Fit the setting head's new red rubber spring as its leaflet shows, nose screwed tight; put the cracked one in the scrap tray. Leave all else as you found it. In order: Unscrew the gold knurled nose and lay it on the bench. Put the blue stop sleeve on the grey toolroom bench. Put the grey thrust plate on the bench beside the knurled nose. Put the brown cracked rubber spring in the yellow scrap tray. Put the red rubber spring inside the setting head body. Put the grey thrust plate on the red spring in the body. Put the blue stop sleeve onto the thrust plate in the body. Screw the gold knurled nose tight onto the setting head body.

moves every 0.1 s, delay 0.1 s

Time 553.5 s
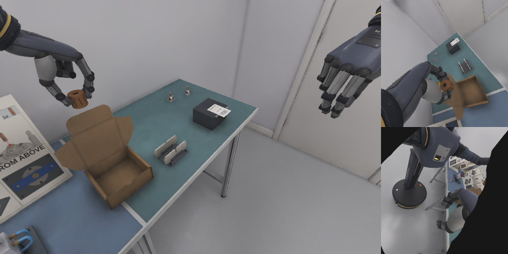C540 R572547327500600500414500449040t515520624i523574625m506574626r490540566l479540559e617517272 L437548338500600500444500417025t516474624i524434625m507434625r490457556l478458551e371545278

L482510538501498500500
L481517541
L481524540500498500500
L483530537
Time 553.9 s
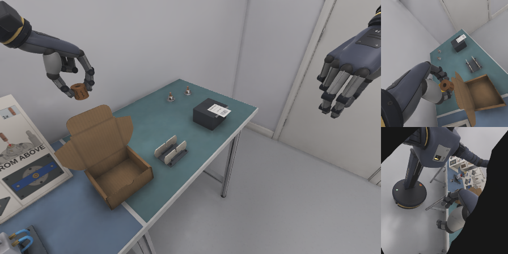C540 R572548327500600500414500449040t515520624i523574625m506574626r490540566l479540559e617517272 L429552353500600500445500416025t516474624i524434625m507434625r490457556l478458551e374547282

L484534534501498500500
L485537533
L485537532501499501500e504509506
L485537532
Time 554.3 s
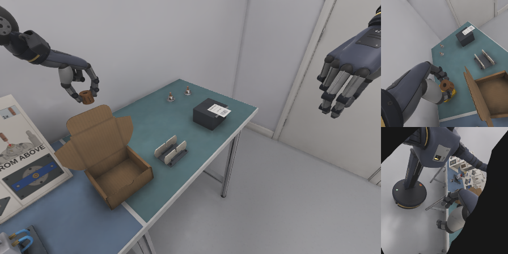C540 R572547327500600500414500449040t515520624i523574625m506574626r490540566l479540559e617517272 L421569370500600500447500415025t516474624i524434625m507434625r490457556l478458551e377553286

L485537532500498500500
L485538532
L485537532501498500500
L485537532
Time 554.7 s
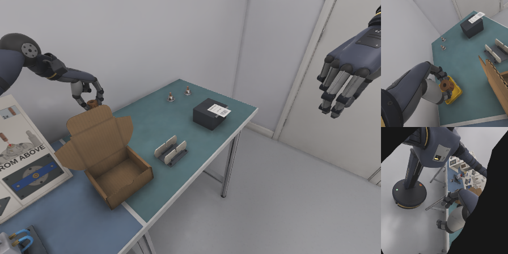C540 R572548327500600500414500449040t515520624i523574625m506574626r490540566l479540559e617517272 L415583383500600499449499414025t516474624i524434625m507434625r490457556l478458551e380557291

L485537532501498500500
L486536530
L488535525501499501500
L493530515501499501500t500488497
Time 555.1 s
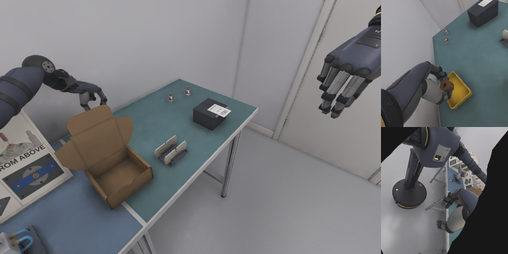C540 R572547327500600500414500449040t515520624i523574625m506574626r490540566l479540559e617517272 L409599396501600499451500413025t516474624i524434625m507434625r490457556l478458551e389562299

L498523506
L500512501
hold
L501500500
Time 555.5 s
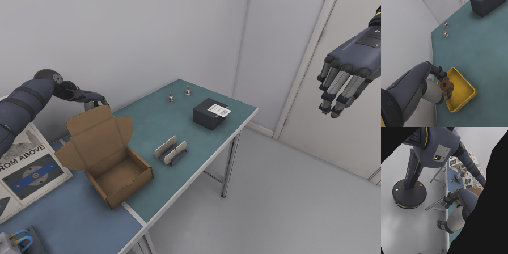C540 R572547327500600500414500449040t515520624i523574625m506574626r490540566l479540559e617517272 L407610400500600500452500412025t515474624i524434625m507434625r490457556l478458551e393566302

hold
hold
hold
L500506500
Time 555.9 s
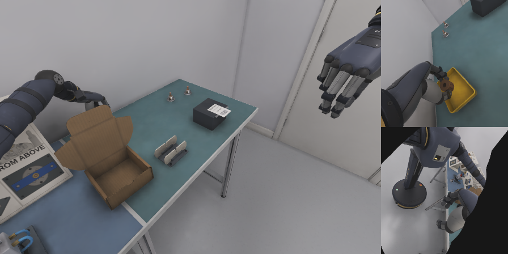C540 R572548327500600500414500449040t515520624i523574625m506574626r490540566l479540559e617517272 L407610400500600500452500412025t515474624i524434625m507434625r490457556l478458551e393566302

L499513500
L500520501
L500523501e502506500
L500520500
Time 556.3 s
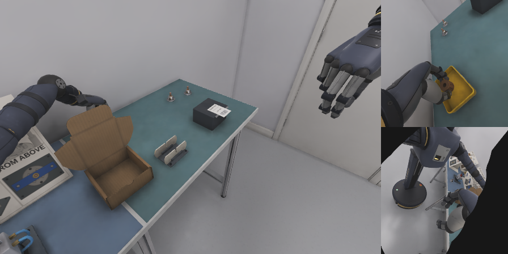C540 R572547327500600500414500449040t515520624i523574625m506574626r490540566l479540559e617517272 L407615401500600500452500412025t515474624i524434625m507434625r490457556l478458551e394568302

L498514499
L499511499
L500509500
Lt502487497m499507497
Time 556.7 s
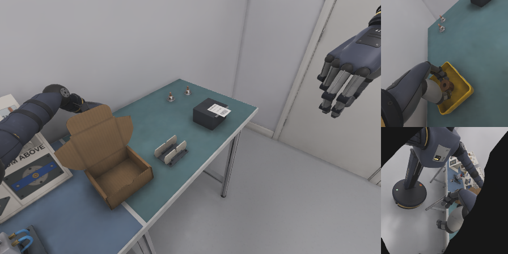C540 R572547327500600500414500449040t515520624i523574625m506574626r490540566l479540559e617517272 L407622401500600500452500412025t515474624i524434625m507434625r490457556l478458551e395570302

L500501500
L501500500
hold
Lt501490498i499504499m500504499
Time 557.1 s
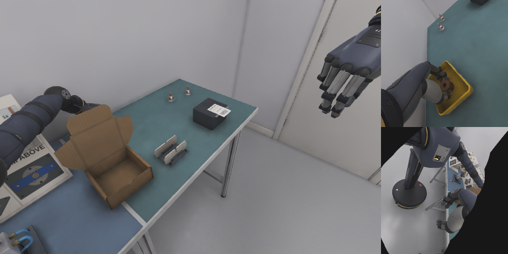C540 R572547327500600500414500449040t515520624i523574625m506574626r490540566l479540559e617517272 L407623401500600500452500412025t516475624i524434625m506435625r490457556l478458551e395571302

L500500500t500497500i500501500m500501500
L500500500500499500500t500501500i500499500m500499500
Lt500502500i500498500m500498500
L500500500500499500500t500503500i500497500m500497500
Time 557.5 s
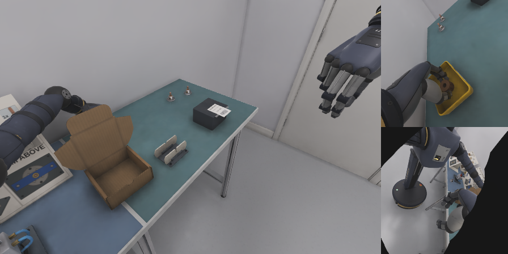C540 R572547327500600500414500449040t515520624i523574625m506574626r490540566l479540559e617517272 L407623401500600500453500412028t516476625i524433625m506433625r490457556l478458551e395571302

L500496500500499500500t500504500i500496500m500496500
L500492500t500504500i500494500m500494500r500502503l500502504
L500487499t500502500r500502506l500501503
L499482499r500501504l501502506
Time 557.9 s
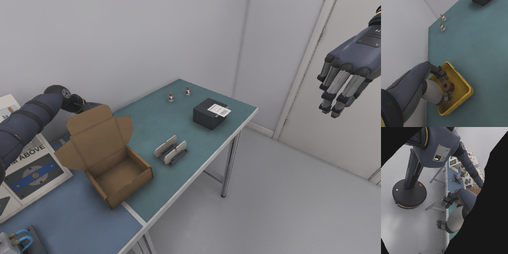C540 R572547327500600500414500449040t515520624i523574625m506574626r490540566l479540559e617517272 L407622401500600500453500412035t515480624i524429625m506429625r490458557l478459551e395570302

L499472499r500500503l501500503
L499464500r500500502l500500503
L500460500l500500502
L501461500r500500502
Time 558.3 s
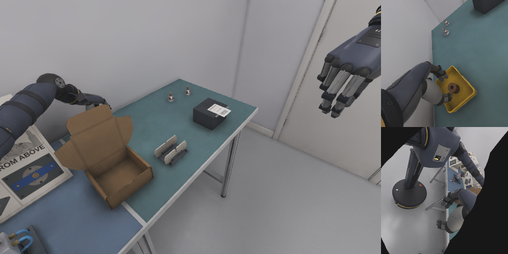C540 R572547327500600500414500449040t515520624i523574625m506574626r490540566l479540559e617517272 L407610401500600500453500412039t515480624i524426625m506426625r490459562l478460557e393566301

L500469500r500500502
L499478500r500500502l501500501
L500489500r500500502
hold
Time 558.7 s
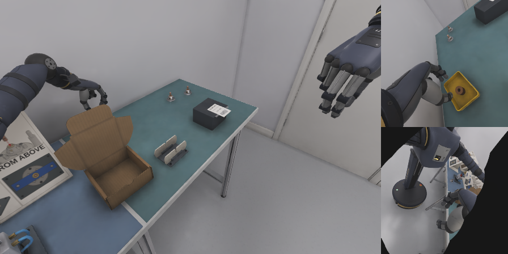C540 R572547327500600500414500449040t515520624i523574625m506574626r490540566l479540559e617517272 L406596401500600500453500412039t515480624i524426625m506426625r490459564l478460559e393560303

Lr500501501l500501501
hold
hold
hold
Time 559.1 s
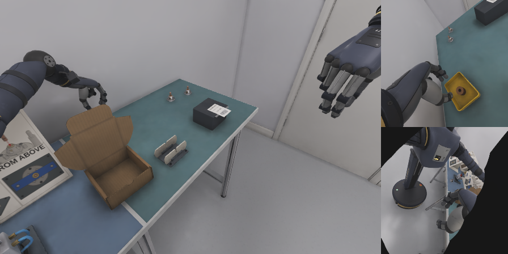C540 R572547327500600500414500449040t515520624i523574625m506574626r490540566l479540559e617517272 L407596401500600500453500412039t515480624i524426625m506426625r490460566l478461560e393560303

hold
hold
hold
hold
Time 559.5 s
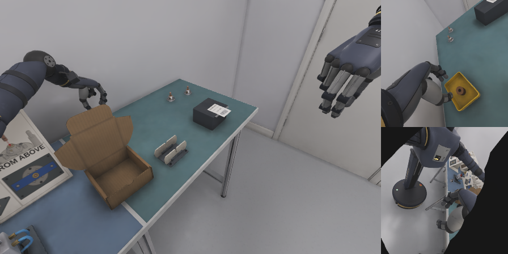C540 R572547327500600500414500449040t515520624i523574625m506574626r490540566l479540559e617517272 L407596401500600500453500412039t515480624i524426625m506426625r490460566l478461560e393560303

done
